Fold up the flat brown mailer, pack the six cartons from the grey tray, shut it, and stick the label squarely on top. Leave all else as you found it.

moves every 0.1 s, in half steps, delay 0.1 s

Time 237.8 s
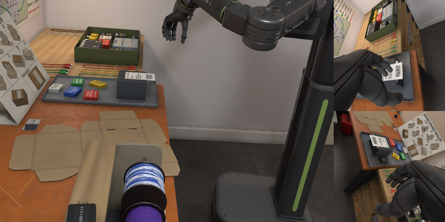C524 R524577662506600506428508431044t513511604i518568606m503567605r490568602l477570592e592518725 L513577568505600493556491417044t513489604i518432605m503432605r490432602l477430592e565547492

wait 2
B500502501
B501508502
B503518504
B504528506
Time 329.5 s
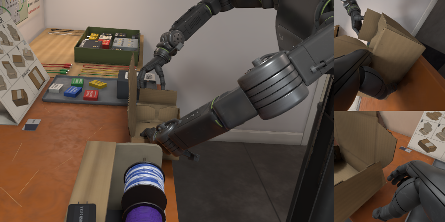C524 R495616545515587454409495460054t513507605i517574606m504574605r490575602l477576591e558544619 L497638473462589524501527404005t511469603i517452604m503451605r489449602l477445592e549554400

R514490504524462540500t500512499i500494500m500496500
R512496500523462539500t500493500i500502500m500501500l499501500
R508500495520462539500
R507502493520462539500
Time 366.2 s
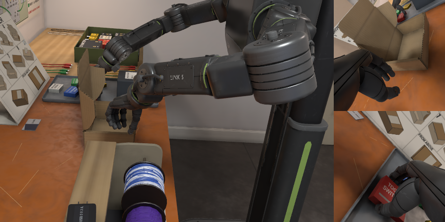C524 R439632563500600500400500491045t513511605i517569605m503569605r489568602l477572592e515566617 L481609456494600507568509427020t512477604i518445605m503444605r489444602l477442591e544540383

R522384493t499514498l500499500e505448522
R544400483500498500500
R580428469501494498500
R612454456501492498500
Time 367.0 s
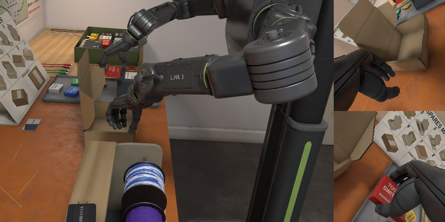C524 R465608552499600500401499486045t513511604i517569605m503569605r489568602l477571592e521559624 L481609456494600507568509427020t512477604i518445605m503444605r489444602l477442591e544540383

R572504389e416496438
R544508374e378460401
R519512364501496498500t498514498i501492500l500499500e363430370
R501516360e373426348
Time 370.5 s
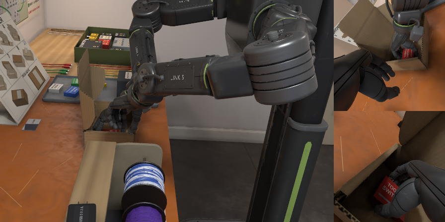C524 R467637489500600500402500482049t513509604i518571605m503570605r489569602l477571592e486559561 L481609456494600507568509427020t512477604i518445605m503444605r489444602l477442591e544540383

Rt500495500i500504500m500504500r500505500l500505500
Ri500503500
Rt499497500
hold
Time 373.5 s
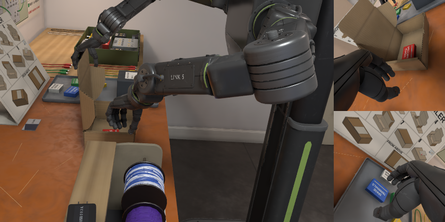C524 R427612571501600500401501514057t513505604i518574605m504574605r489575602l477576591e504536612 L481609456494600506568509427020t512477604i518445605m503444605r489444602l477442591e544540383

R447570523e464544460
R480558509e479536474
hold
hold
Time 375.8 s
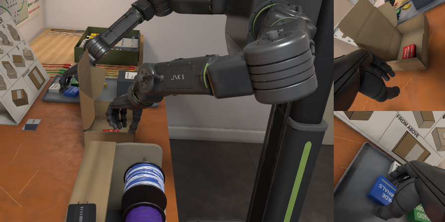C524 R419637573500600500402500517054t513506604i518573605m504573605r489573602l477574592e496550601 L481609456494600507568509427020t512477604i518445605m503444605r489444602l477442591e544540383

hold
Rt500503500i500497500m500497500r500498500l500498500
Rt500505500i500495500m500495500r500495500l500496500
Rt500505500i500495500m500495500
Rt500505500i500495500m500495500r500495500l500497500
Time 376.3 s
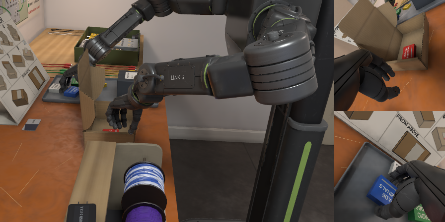C524 R419637573500600500402500517047t513509604i518569605m504570605r489570602l477571592e496551601 L481609456494600507568509427020t512477604i518445605m503444605r489444602l477442591e544540383

Rt500504500i500495500m500495500r500495500l500496500
Rt500499500i500495500m500495500r500495500
Rt500503500i500499500m500500499r500495500l499494500
Rt500510499i500498499m500500499r500499500
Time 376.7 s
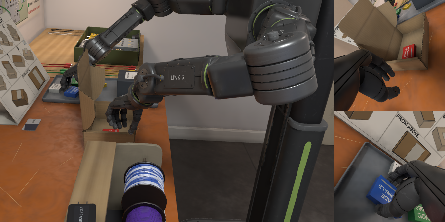C524 R419637573500600500402500517043t513509605i518565606m504565606r489565603l477567592e496551601 L481609456494600507568509427020t512477604i518445605m503444605r489444602l477442591e544540383

Rt501516498i500496499m500499499r500499500
Rt500515498i500494499m500497500r500498499
Rt500514498i500492499m500495499r500498499l500499500
hold
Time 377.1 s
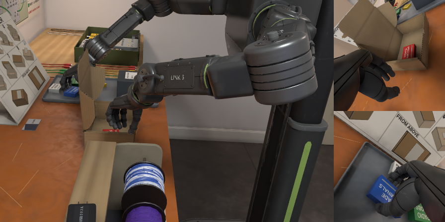C524 R419637573500600500402500517041t513512604i518565605m504566605r489565602l476562592e496551601 L481609456494600507568509427020t512477604i518445605m503444605r489444602l477442591e544540383

hold
R503472499
R503444499
R503406499e509442520
R507384500
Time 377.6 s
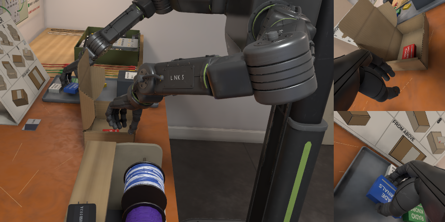C524 R419631573499600500402499517041t513512604i518565605m504565605r489565602l476562592e497548603 L481609456494600507568509427020t512477604i518445605m503444605r489444602l477442591e544540383

R523384491500498500500
R548402481500494500500
R584432466499488497500
R614456453499482497500e544470546
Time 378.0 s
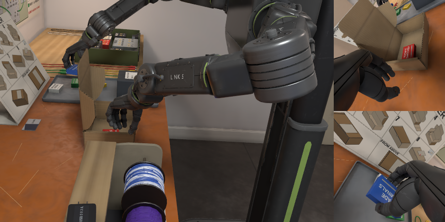C524 R426611570499600500401499514041t513512604i518565605m504565605r489565602l477562592e503536611 L481609456494600507568509427020t512477604i518445605m503444605r489444602l477442591e544539383

R635478443499478497500t499514498
R643488438499478497500
R646494438499478497500e540520538
R644494436499478497500e531522530
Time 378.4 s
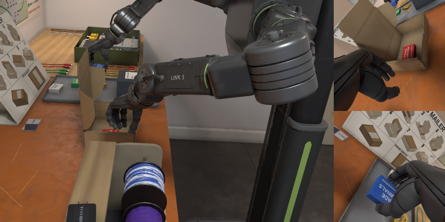C524 R450608560499600500400499501041t513512604i518565605m504565605r489565602l477562592e511535619 L481609456494600507568509427020t512477604i518445605m503444605r489444602l477442591e544540383

R637496432498478499500e514518512
R625498422498480499500e488508490
R600502405499482497500e452502457
R573506388501484498500e420498421
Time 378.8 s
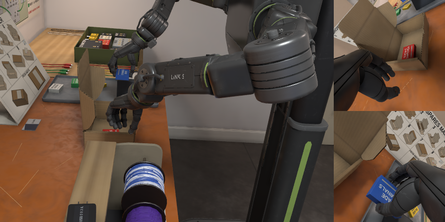C524 R472608546499600500401499489041t513512604i518565605m504565605r489565602l477562592e510537619 L482609456494600506568509427020t512477604i518445605m503444605r489444602l477442591e544540383

R539512368499486497500e401502385
R513520356498490499500e399512362
R484528368498494499500
R466536394
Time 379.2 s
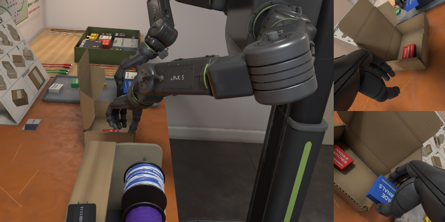C524 R476611522500600501402500483041t513512604i518565605m504565605r489565602l477562592e493538597 L481609456494600506568509427020t512477604i518445605m503444605r489444602l477442591e544540383

R459552428
R458566454499498502500
R468578476e489550462
R477584492
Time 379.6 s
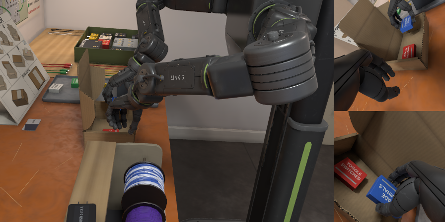C524 R469620512500600501402500482041t513512604i518565605m504565605r489565602l477562592e489544587 L481609456494600507568509427020t512477604i518445605m503444605r489444602l477442591e544540383

R486578500
R491566503
R495548504
R498534506
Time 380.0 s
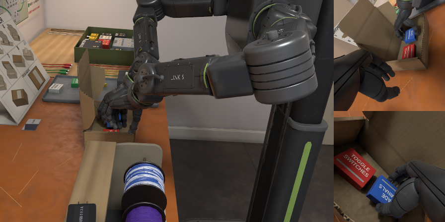C524 R466633511500600501402500482041t513512604i518565605m504565605r489565602l477562592e488553583 L481609456494600507568509427020t512477604i518445605m503444605r489444602l477442591e544539383

R502520504
R501508503
hold
hold
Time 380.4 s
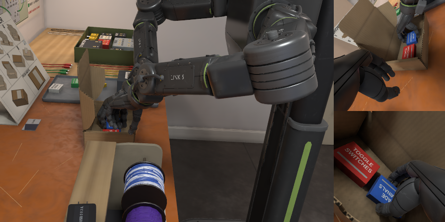C524 R466637511499600500402499482041t513512604i518565605m504565605r489565602l477562592e489556582 L481609456494600507568509427020t512477604i518445605m503444605r489444602l477442591e544539383

hold
hold
R502498504
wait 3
Rt499511499i500494500m500497500r501499500
Rt500504500i500498500m500499500
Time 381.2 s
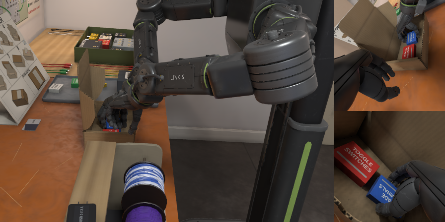C524 R466637511499600500402499482041t512512605i518565605m504566605r489566602l477562592e489556583 L481609456494600507568509427020t512477604i518445605m503444605r489444602l477442591e544539383

Rt500499500i500501500m500501500r500501500l500501500
Rt500499500m500501500r499501500l500502500
Rt500499500i500502500m500502500r499502500l500503500
Rt500498500i500503500m500503500r500503500l500503500
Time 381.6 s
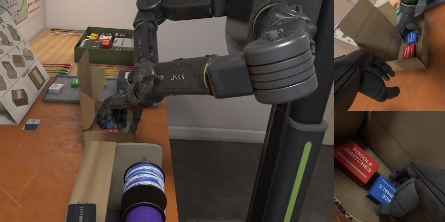C524 R466637511499600500402499482044t512510605i518567605m504567605r489567602l477563592e489556583 L481609456494600507568509427020t512477604i518445605m503444605r489444602l477442591e544539383

Rt500496500i500505500m500505500r500505500l500506500
Rm500503500l500508500
Rt500498500i500502500m500502500l500507500
hold
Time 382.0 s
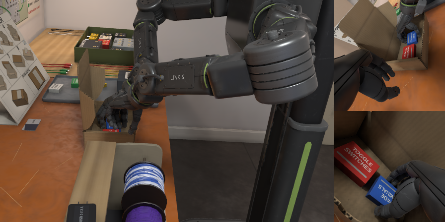C524 R466637511499600500402499482052t512507605i518571605m504571605r489571602l476572592e489556583 L481609456494600507568509427020t512477604i518445605m503444605r489444602l477442591e544539383

hold
hold
R505468503
R509434504
R522396510
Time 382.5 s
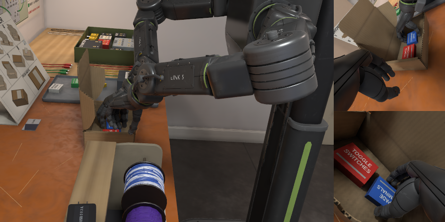C524 R467632512499600500402499482052t512507605i518571605m504571605r489572602l477574592e489554584 L481609456494600507568509427020t512477604i518445605m503444605r489444602l477442591e544539383

R537378520e505424537
R553390544e513408546 Le496500502
R559416570e526416562
R547444607501502498500e553440602
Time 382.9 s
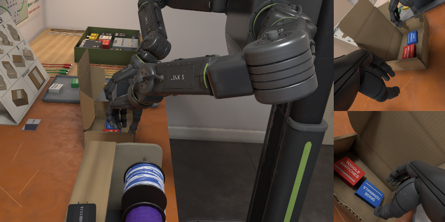C524 R473615516499600500402499481052t512507605i518571605m504572605r489572602l477574592e490543590 L481609456494600507568509427020t512477604i518445605m503444605r489444602l477442591e544539383

R527462635e585470637
R499476645
R475486641501502498500
R445494631501504498500
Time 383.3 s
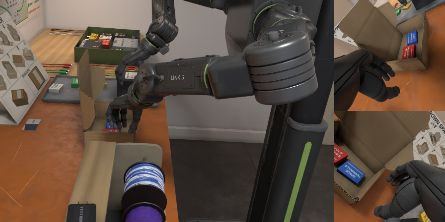C524 R476608539499600500402499482052t512507605i518571605m504572605r489572602l477574592e503536611 L481609456494600507568509427020t512477604i518445605m503444605r489444602l477442591e544540383

R423500622
R401504615500504500500e561516545
R387504608e536514526
R382504604
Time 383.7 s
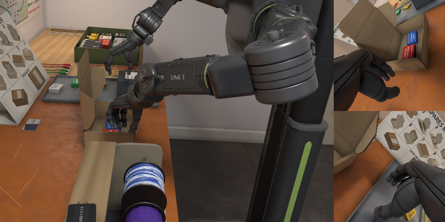C524 R459609562500600500401500484052t512507605i518571605m504572605r489572602l477574592e521538626 L481609456494600507568509427020t512477604i518445605m503444605r489444602l477442591e544540383

R380506600502504501500
R378506599
R375506600501504503500
R378514599
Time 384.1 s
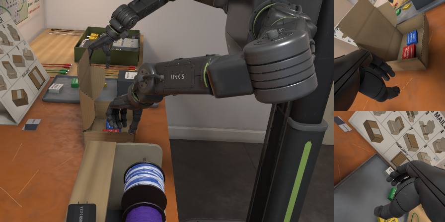C524 R440610578501600500401501486052t512507605i518571605m504572605r489572602l477574592e519537625 L481609456494600506568509427020t512477604i518445605m503444605r489444602l477442591e544540383

R386526595501504503500e438514452
R415552569e442526453
R449570538
R480558516
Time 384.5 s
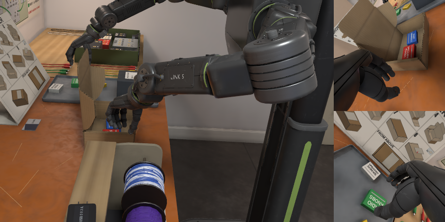C524 R420618594501600499401500487052t512507605i518571605m504572605r489572602l477574592e508541617 L481609456494600506568509427020t512477604i518445605m503444605r489444602l477442591e544540383

R495532504
hold
hold
hold
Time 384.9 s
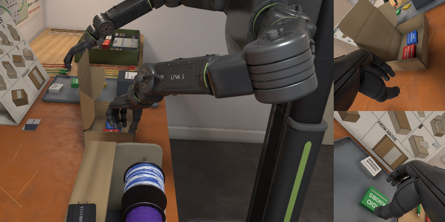C524 R420622595500600500401500488052t512507605i518571605m504572605r489572602l477574592e507544615 L481609456494600506568509427020t512477604i518445605m503444605r489444602l477442591e544540383

hold
hold
R504498498
R503498495
hold
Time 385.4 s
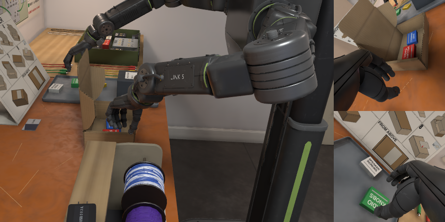C524 R420622594500600500401500488052t512507605i518571605m504572605r489572602l477574592e507544615 L481609456494600506568509427020t512477604i518445605m503444605r489444602l477442591e544540383

hold
hold
hold
R506524499t500496500i500505500m500505500r501505500l500504499
R507548497
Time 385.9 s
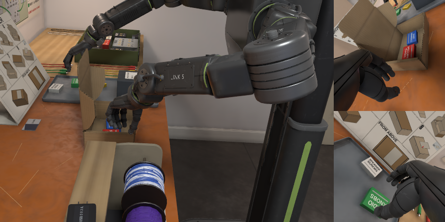C524 R420622594500600500401500488053t512506605i518572605m504572605r489572602l477574592e507544615 L481609456494600506568509427020t512477604i518445605m503444605r489444602l477442591e544540383

R507560497i500503500
R507556497m500501500r500501500
R506548499
R503542499
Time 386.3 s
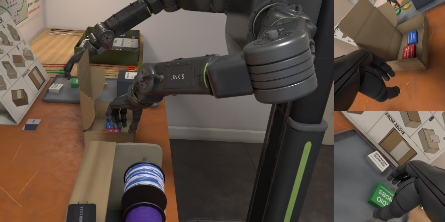C524 R420632594500600500401500487061t512503605i518576605m504576605r490577602l477577591e505550613 L481609456494600506568509427020t512477604i518445605m503444605r489444602l477442591e544540383

R503526499
R503512499
hold
hold
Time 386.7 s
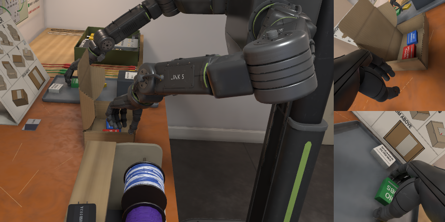C524 R420637593500600500401500487061t512503605i518576605m504576605r490577602l477577591e504552612 L481609456494600506568509427020t512477604i518445605m503444605r489444602l477442591e544540383

hold
Rt500504500i500495500m500495500r500495500l500495501
hold
Rt500504500i500495500m500495500r500495500l500494500
Rt500504500i500495500m500495500r500495500l500496500
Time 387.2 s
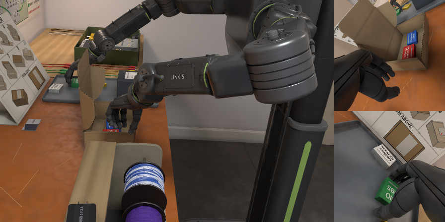C524 R420637593500600500401500488053t512506605i518571605m504572605r490572602l477572592e504552612 L481609456494600506568509427020t512477604i518445605m503444605r489444602l477442591e544540383

Ri500495500m500495500r500495500l500496500
Rt500504500i500495500m500495500r500495500l500495500
Rt500504500i500495500m500495500r500495500l500495500
Rt500504500i500495500m500495500r500495500l500496500
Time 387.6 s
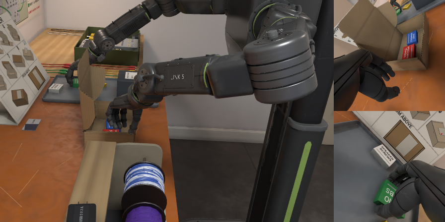C524 R420637593500600500401500488044t513509605i518566605m504566605r490566602l477566592e504552612 L481609456494600506568509427020t512477604i518445605m503444605r489444602l477442591e544540383

Rt500499500i500499500m499500500r500494500l500496500
Rt500506500i500498500m500500499r500499500
Rt500512498i500496499m500498499r500499500
Rt501515498i500493499r500497499
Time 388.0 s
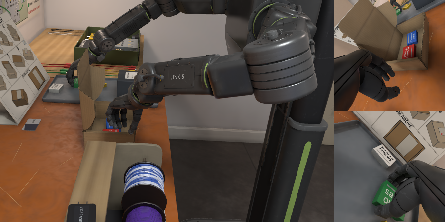C524 R420637593500600500401500488042t513509605i518564606m503565605r490564603l477562592e504552612 L481609456494600506568509427020t512477604i518445605m503444605r489444602l477442591e544540383

Rm500497500
Rt500514498i500491498m500495499l500499500
Rt499514498
hold
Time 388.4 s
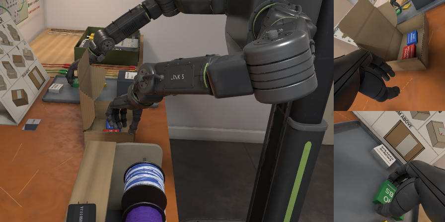C524 R420637593500600500401500488040t514511604i518563605m503564605r489563602l477562592e504552612 L481609456494600506568509427020t512477604i518445605m503444605r489444602l477442591e544540383

Ri499492499l500499500
hold
R503486499
R503464499
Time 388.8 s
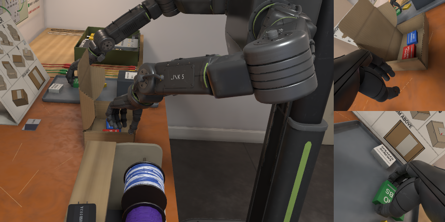C524 R420637593500600500401500488040t514510604i517563605m503563605r489563602l477561592e504552612 L481609456494600506568509427020t512477604i518445605m503444605r489444602l477442591e544540383

R503432499
R503400499
R510386492
R523392484500498500500e531444530 Le496500502
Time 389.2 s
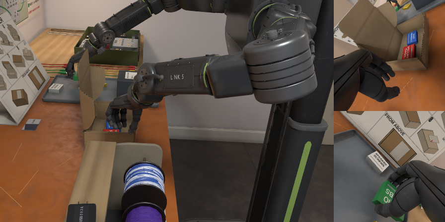C524 R420625594500600500401500488040t514510604i517563605m503563605r489563602l477561592e508544617 L481609456494600507568509427020t512477604i518445605m503444605r489444602l477442591e544540383

R547414464t498515498l501499500
R574440441
R598464423498498499500
R610480412498496499500
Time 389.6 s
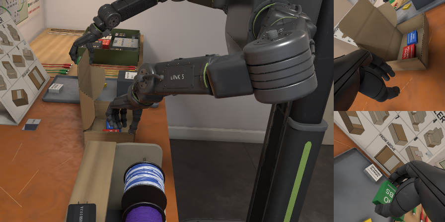C524 R429610586499600500401499487040t513510604i517563605m503563605r489563602l477561592e516538623 L481609456494600507568509427020t512477604i518445605m503444605r489444602l477442591e544540383

R615490408
R616494406501496498500
R616494406e512502508
R618496407499496497500e502504501
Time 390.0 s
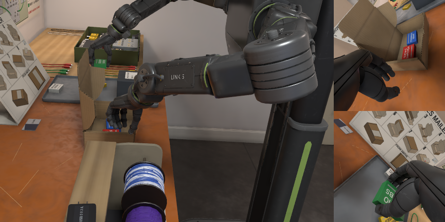C524 R449608570499600501401499485040t513510604i517563605m503563605r489563602l477561592e521539627 L481609456494600507568509427020t512477604i518445605m503444605r489444602l477442591e544540383

R616496403e485504490
R611496400498496499500l499500500e466504475
R596500393e441504459
R575504384e415510433
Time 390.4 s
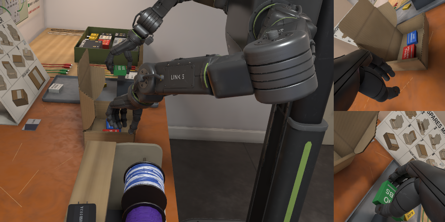C524 R466607556499600501401499484040t513510604i517563605m503563605r489563602l477561592e519539625 L481609456494600506568509427020t512477604i518445605m503444605r489444602l477442591e544540383

R553508372e393510404
R530512359499496497500e383502371
R505520360e392494358
R483526372e413486352
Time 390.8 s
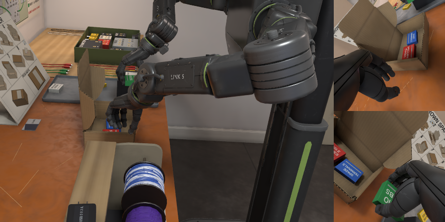C524 R477609534499600501402500483040t512510604i517563605m503563605r489563602l477561592e502540610 L481609456494600506568509427020t512477604i518445605m503444605r489444602l477442591e544539383

R468536395e438494379
R458546422e460510407
R459558449
R465570473
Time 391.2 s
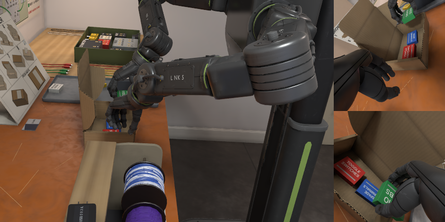C524 R472615513500600501402501482040t512510604i517563605m503563605r489563602l477561592e489539587 L481609456494600507568509427020t512477604i518445605m503444605r489444602l477442591e544540383

R476572489
R487564498
R493552503
R497538505
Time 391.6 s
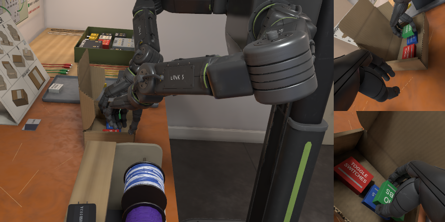C524 R467629509501600501402501482040t512510604i517563605m503563605r489563602l477561592e487549581 L481609456494600507568509427020t512477604i518445605m503444605r489444602l477442591e544540383

R499526504
hold
hold
hold
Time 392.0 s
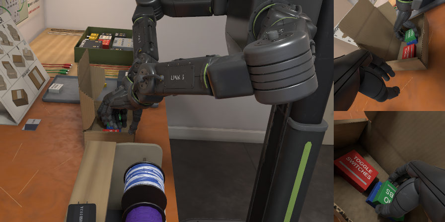C524 R466633509500600500402500482040t512510604i517563605m503563605r489563602l477561592e488552580 L481609456494600507568509427020t512477604i518445605m503444605r489444602l477442591e544540383

hold
hold
hold
R501498506
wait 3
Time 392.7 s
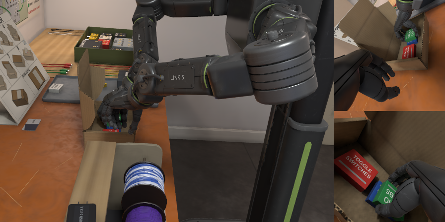C524 R466633510500600500402500482040t512510604i517563605m503563605r489563602l477561592e488552581 L481609456494600507568509427020t512477604i518445605m503444605r489444602l477442591e544540383

hold
Rt500507500i500496500m500498500r500499500
Rt499500500i500499500m500499500r500499500
Rt500499500i500501500m500501500r500501500l500501500
Rt500499500i500502500m500502500r500502500l500502500
